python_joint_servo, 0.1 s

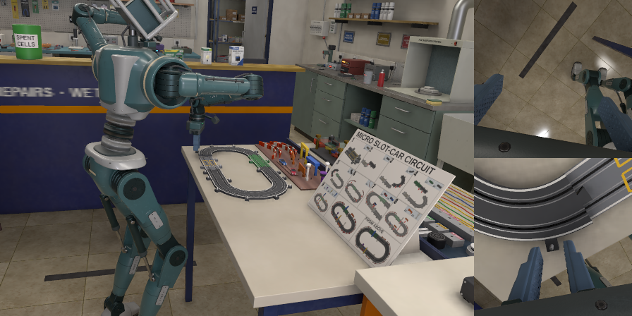R joints 88 20 -111 120 -103 72 148, 305 -35 30, 0 0 -100, -71 -70 0, 25. L joints 13 129 -9 108 128 -85 8, 326 446 320, 0 0 -100, 0 -100 0, 110. Torso joints 432. Base. Camera -694 -1444 581, 62 71 -33, 76 -64 6
right.servo_j([1.542, 0.349, -1.942, 2.096, -1.795, 1.255, 2.581])
right.gripper.move(0.025)
left.servo_j([0.223, 2.245, -0.154, 1.877, 2.231, -1.483, 0.147])
left.gripper.move(0.110)
torso.move(0.432)
base.move(0.000, 0.000, 0.000)

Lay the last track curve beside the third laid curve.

right.servo_j([1.520, 0.340, -1.956, 2.083, -1.821, 1.244, 2.586])
